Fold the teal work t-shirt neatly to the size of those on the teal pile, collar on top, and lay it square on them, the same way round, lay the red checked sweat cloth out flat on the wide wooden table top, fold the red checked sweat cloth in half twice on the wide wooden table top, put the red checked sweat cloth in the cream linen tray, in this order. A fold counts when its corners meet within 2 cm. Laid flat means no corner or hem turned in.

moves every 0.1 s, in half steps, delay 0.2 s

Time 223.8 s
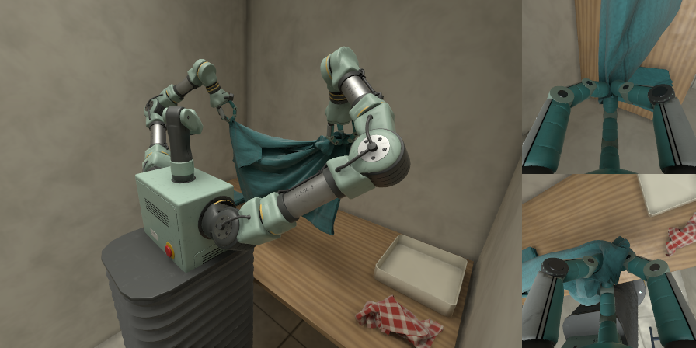C521 R567543439528587540496542409003t500488643i507504642m491502642e558533360 L467543538540587528485536408002t500511644i507495642m492498643e387533526

hold
hold
hold
hold
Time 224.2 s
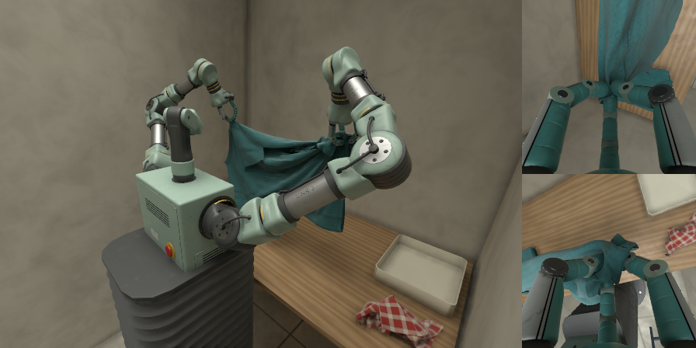C521 R568543438527587540496543410003t500488643i507504642m491502642e558534359 L468543536540587528485537408002t500511644i507495642m492498643e388533526

hold
hold
hold
E490496
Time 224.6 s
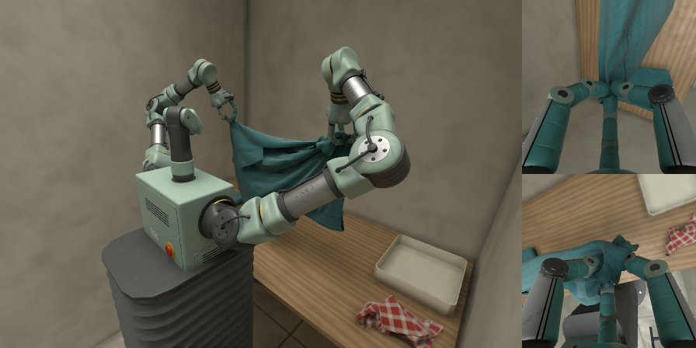C521 R567543439527587540496543410003t500488643i507504642m491502642e558534359 L467543537540587528485536408002t500511644i507495642m492498643e388533526

E465485
E432472
E404460
E394456
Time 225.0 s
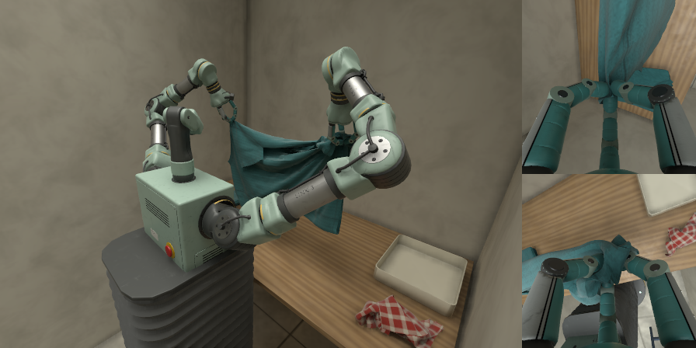C521 R568543438527587540496543410003t500488643i507504642m491502642e558534359 L467543536540587528485537408002t500511644i507495642m492498643e387533526

E405460
E435473
hold
hold
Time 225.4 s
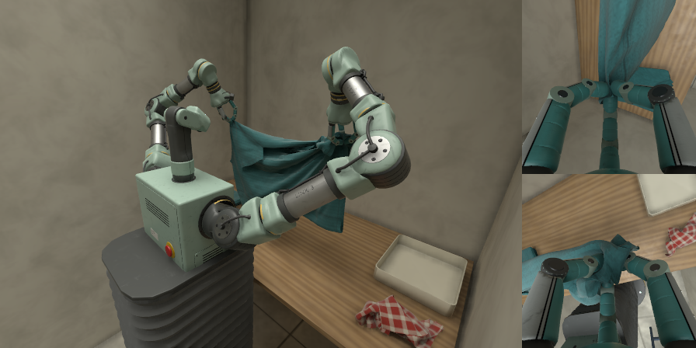C521 R568543438527587540496543410003t500488643i507504642m491502642e558534359 L467543536540587528485536408002t500511644i507495642m492498643e387533526

hold
hold
hold
hold
